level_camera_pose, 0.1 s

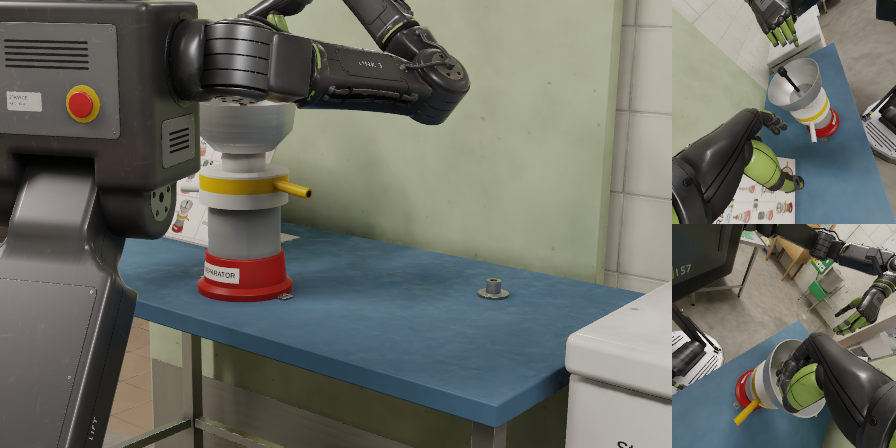R -120 134 1687, 0 100 -1, -96 0 27, 0, tips 24 46 82, 17 49 125, 6 43 75, -10 40 70, -23 39 61. L -354 129 1900, 0 100 -1, -96 0 27, 78, tips 15 -1 125, 24 -94 126, 6 -94 126, -10 -40 66, -21 -39 60. Base. Camera 524, 0 22 98, 100 -1 0
R470533672500600499404500527000t500500500i500500500m500500500r500500500l500500500 L412532725500600499404500527078t500500500i500500500m500500500r500500500l500500500 B500500500

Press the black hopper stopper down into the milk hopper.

R469533673499600499404499527000t497499499i500498500r500500497l501500499 L412532725499600499404500527078t499501500r500500499l501500499
